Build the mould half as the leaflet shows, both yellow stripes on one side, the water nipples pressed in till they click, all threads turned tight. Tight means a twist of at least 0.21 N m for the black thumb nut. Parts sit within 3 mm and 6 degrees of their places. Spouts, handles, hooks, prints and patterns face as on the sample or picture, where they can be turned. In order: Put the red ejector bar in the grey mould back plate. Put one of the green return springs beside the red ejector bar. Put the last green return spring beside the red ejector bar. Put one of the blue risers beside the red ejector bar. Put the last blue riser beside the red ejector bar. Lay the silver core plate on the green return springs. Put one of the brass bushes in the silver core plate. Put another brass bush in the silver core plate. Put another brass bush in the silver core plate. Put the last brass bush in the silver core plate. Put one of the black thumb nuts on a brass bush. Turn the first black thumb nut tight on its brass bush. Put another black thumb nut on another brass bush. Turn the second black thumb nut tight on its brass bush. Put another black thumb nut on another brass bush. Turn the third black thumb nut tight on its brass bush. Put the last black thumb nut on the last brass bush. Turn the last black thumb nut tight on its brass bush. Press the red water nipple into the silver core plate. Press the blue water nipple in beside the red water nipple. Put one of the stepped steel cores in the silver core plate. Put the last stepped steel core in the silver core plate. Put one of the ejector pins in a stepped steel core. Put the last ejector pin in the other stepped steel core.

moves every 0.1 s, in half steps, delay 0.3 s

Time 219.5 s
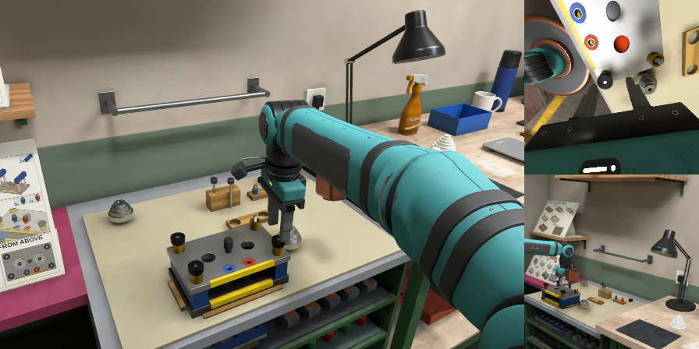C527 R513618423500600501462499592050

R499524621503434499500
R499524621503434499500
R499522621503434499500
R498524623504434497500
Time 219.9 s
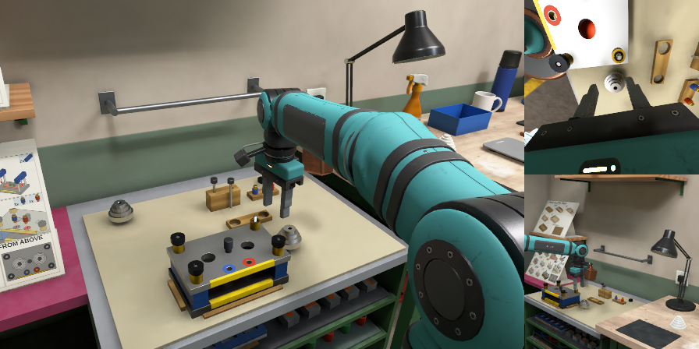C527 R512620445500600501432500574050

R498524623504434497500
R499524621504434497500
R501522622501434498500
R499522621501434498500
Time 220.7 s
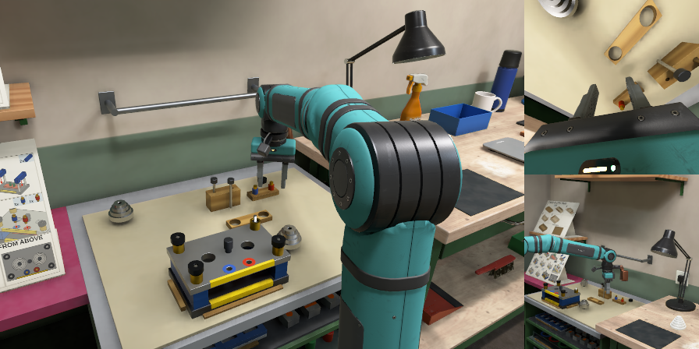C527 R511630490501600502400501499050

R487526613507454503500
R481526603510466507500
R479522578513480510500
R482514553511492510500
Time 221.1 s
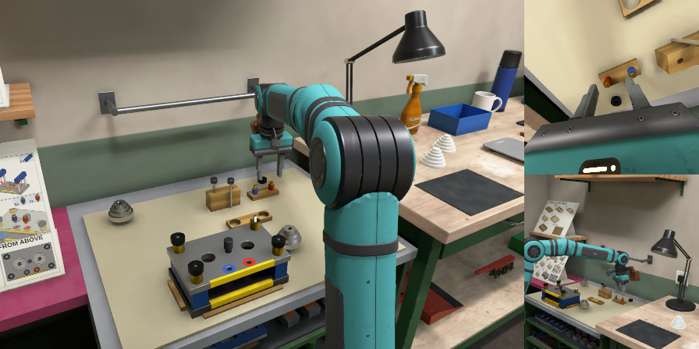C527 R511635512501600505408502461050

R487508527507500508500
R491502514506502505500
hold
hold
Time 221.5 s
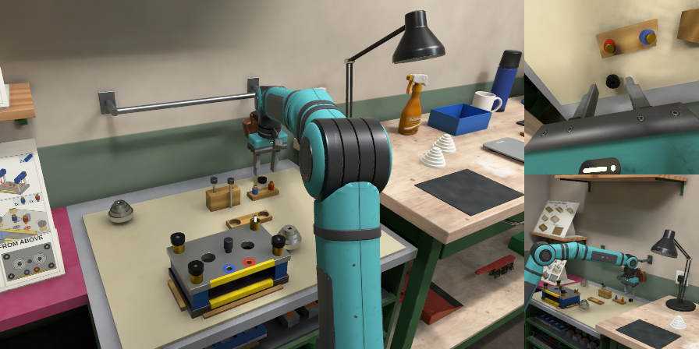C527 R507639526495599510413500450050

hold
hold
hold
hold
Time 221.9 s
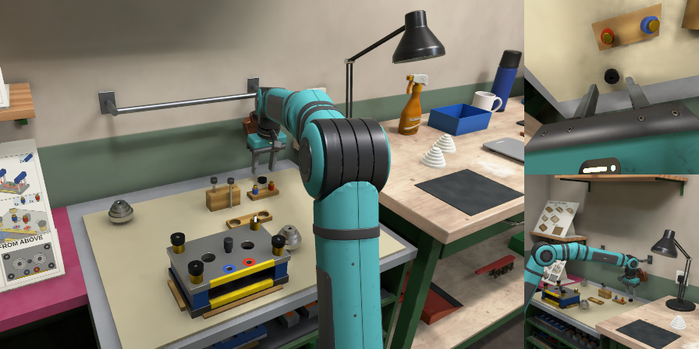C527 R506640527493599512413500451050

R500496496
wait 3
R499504497
R499516497
R501530498
R501536498
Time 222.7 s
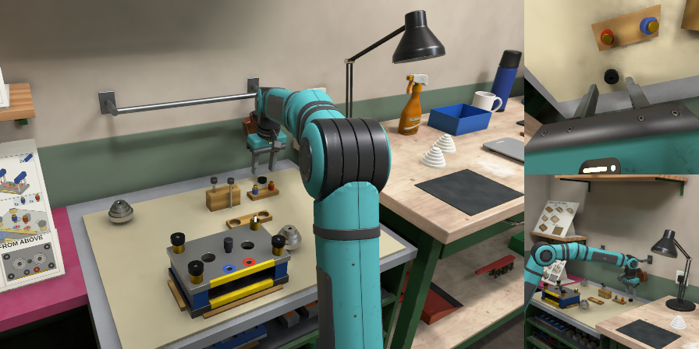C527 R506640527493599512413500451050

R501532498
R499522497
hold
hold
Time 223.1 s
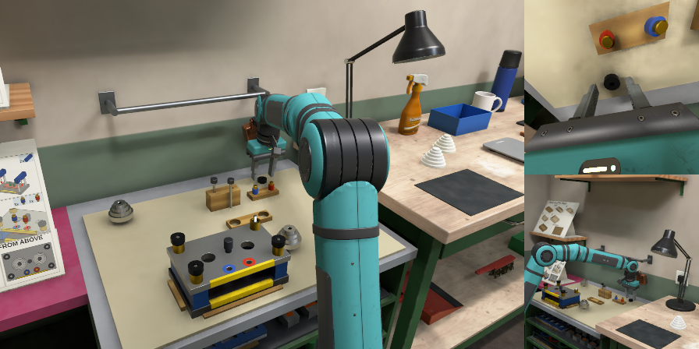C527 R506646527493599512413500451050

hold
R501498498500500500460
R501498498500500500460
R501498498500500500460
R501496498500500500471
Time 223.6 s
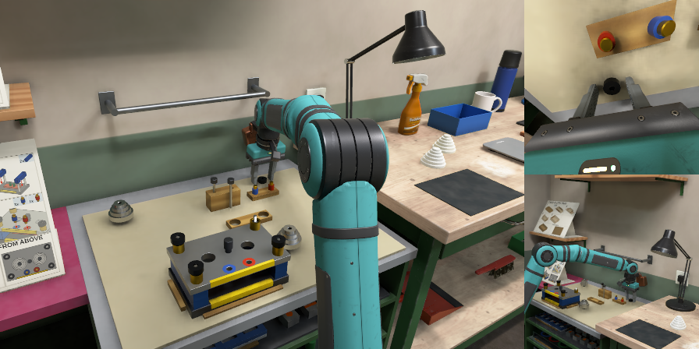C527 R506648527493599512413500451050

hold
hold
R500496496
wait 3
R501482498
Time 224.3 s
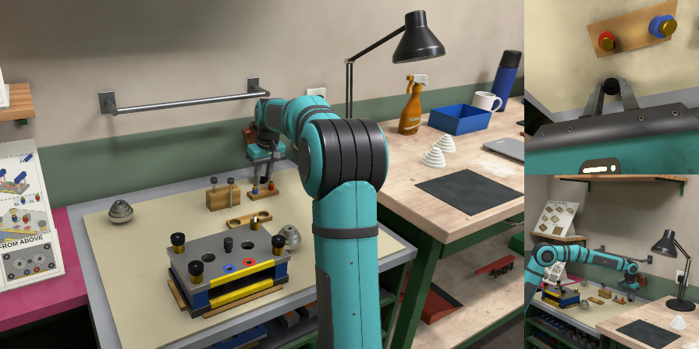C527 R506648527493599512413500451029

R501466494500494500500
R499454469500466496500
R496448443498434490500
R495446421497410488500
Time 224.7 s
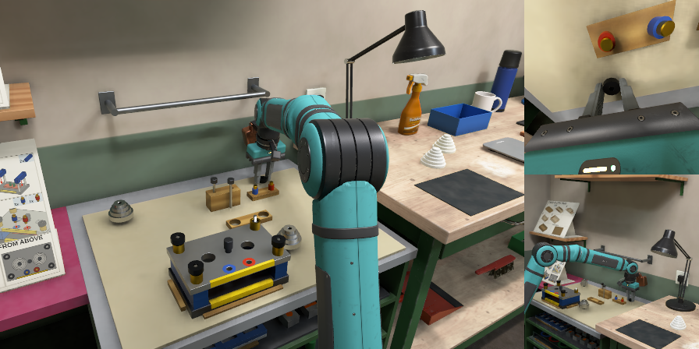C527 R506646527493599512413500450029

R495444412496398489500
R495446401493396490500
R494446394493396492500
R494448385494400493500
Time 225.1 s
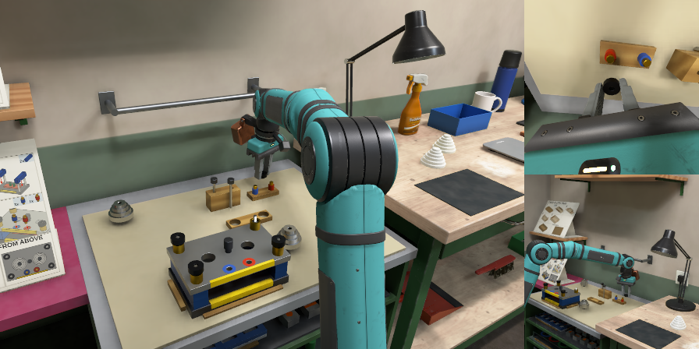C527 R505637515495600508447504415029

R493452378494404495500
R493456373493410497500
R491458372492414498500
R493460373492418498500
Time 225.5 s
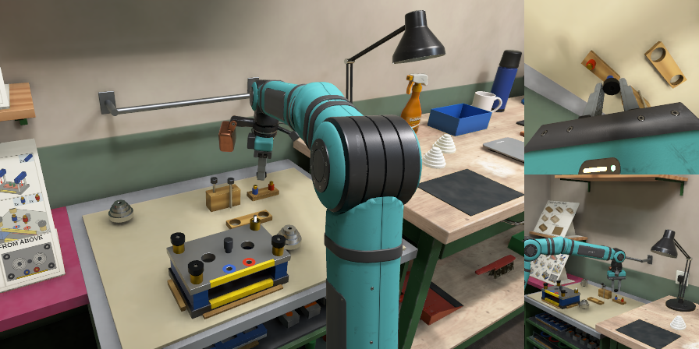C527 R504628496497600502508502400029

R492462370491420500500
R492462370493420501500
R494462371492420503500
R494464371492416503500
